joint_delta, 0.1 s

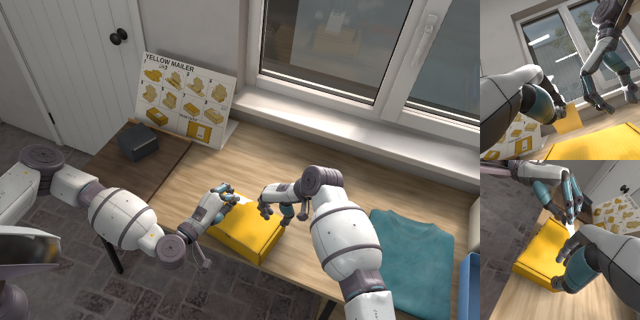R joints 97 53 -70 92 102 -70 -49, 741 -240 909, -1 -6 -100, 15 99 -7, 33, tips 22 30 154, 29 84 155, 6 85 154. L joints 98 27 -104 117 -33 -87 110, 718 -104 943, 82 -23 -52, -54 -3 -84, 0, tips 21 -49 153, 30 -65 155, 6 -67 153. Torso joints 421. Base. Camera 101 -394 1895, 61 27 -75, 43 -90 3

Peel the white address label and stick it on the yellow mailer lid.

R505494501479502493496491t500505500i500495500m500495500 L502475490471470545519500t503490497i500508497m501504498 B500500500
